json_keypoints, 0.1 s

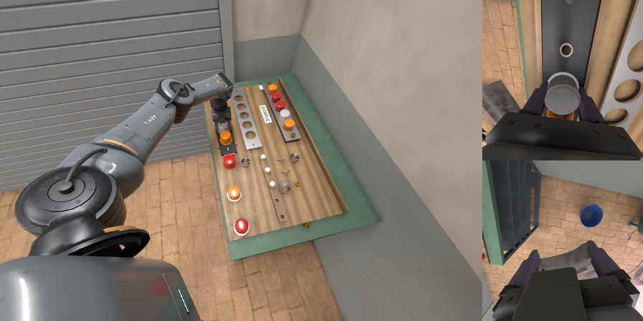R 363 -336 266, 0 0 -100, 0 -100 0, 94. L 480 638 53, 0 0 -100, 89 -46 0, 55. Base. Head 55 61. Camera 197 54 831, 27 40 -87, 82 -57 0
{"right": {"points": [362.7, -336.4, 386.5, 362.7, -279.4, 266.5, 362.6, -393.4, 266.5]}, "left": {"points": [479.8, 637.4, 173.3, 513.2, 620.2, 53.3, 446.3, 654.9, 53.4]}, "base": [0.0, 0.0, 0.000], "head": [0.968, 1.065]}

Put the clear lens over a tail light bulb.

{"right": {"points": [362.6, -336.5, 386.6, 362.6, -279.5, 266.6, 362.6, -393.5, 266.6]}, "left": {"points": [479.3, 637.2, 172.6, 518.5, 617.1, 52.6, 440.2, 657.9, 52.6]}}
